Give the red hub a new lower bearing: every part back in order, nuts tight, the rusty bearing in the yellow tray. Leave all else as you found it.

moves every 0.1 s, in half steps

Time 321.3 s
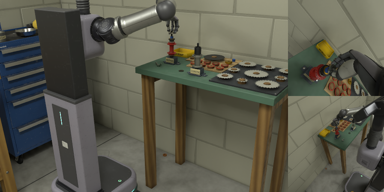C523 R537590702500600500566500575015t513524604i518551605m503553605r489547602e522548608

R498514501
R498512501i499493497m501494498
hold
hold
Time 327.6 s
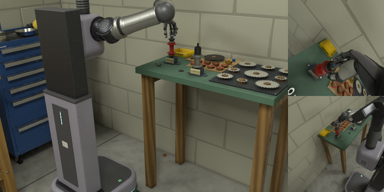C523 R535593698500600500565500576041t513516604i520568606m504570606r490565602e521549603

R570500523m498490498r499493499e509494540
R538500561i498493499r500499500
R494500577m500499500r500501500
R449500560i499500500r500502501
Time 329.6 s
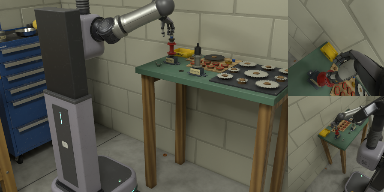C523 R530594708500600500566500575035t514516605i518563605m503563605r489563602e522544615

Rt499500500
R496498499
hold
R493498496
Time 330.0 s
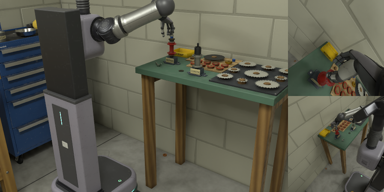C523 R530594708500600500566500575035t513516605i518563605m503563605r489563602e522543615

R482498476
R482498455
R502498444
R530498442
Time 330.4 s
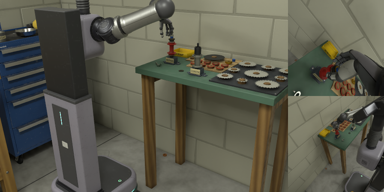C523 R528593702500600500565499576035t513516605i518563605m503563605r492571603e521545609

R556500444
R569502456r498488499e501536463
R574502497m499493499r499487499
R558502542m499490499r500496500
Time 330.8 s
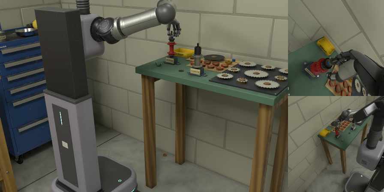C523 R538594697500600500565500576038t513516605i519568606m504565606r490563602e521550603

R516500573i498494500m500497500r500501500
R470500573i499499500m499500500
R431498544m500501500
R414498516t508508500
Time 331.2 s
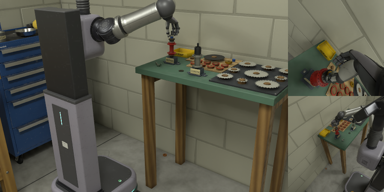C523 R537594706500600500566500575040t509510605i517563605m503563605r490564602e522545613

R425498484t505507500
R455498455t501502500
R495498440e501536440
R528500440t499499500e500542437
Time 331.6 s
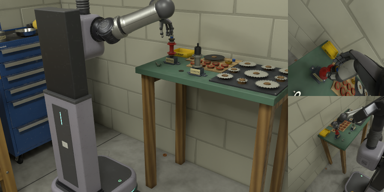C523 R528594702500600501565499576034t513516605i517563605m504563605r492572602e521545609

R556502444r499494500e499544446
R571502458t500499500r497487500
R576502497r499486499
R561502541m498490498r499496499
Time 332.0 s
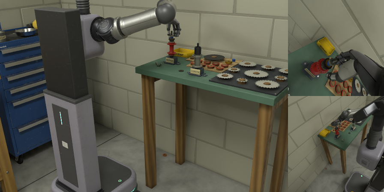C523 R538594697500600500565500576038t513515605i518567606m504565606r490563602e521550603

R516500572i499495499m499497499r500501500
R470498573i500499500
R430498546m500501500
R414498516t507508500
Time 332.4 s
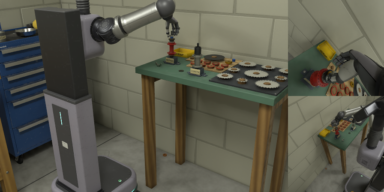C523 R535594707500600500566500575038t511512605i517563605m503563605r490563602e522544614

R426500482t504507500
R455498455t501502500
R495498440e499532439
R528498441e500542437
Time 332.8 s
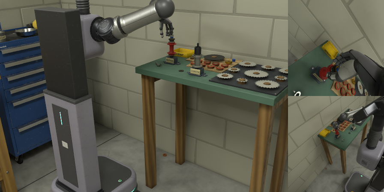C523 R528594702500600501565499576035t513516605i517563605m504563605r492572603e521545609

R556502444
R571502456r497488499
R576502497r498486498
R561500541m498489499r499495499
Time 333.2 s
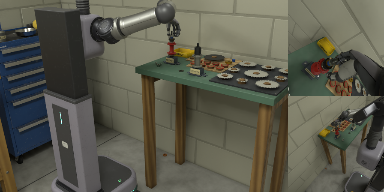C523 R539594698500600500565500576037t513516605i518565606m504565605r490562601e521550603

R519498570i499495500m499497500r500500501
R470500573i500499500r500502501
R430498546m500501500
R413498518t509507500r500501500
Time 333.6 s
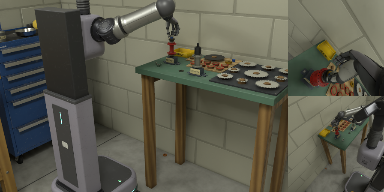C523 R535594707500600500566500576039t510512605i518563606m503563605r489563602e522544614

R423498484t507508500e497500482
R453500455t502502500
R497498441
R523498444t499499500
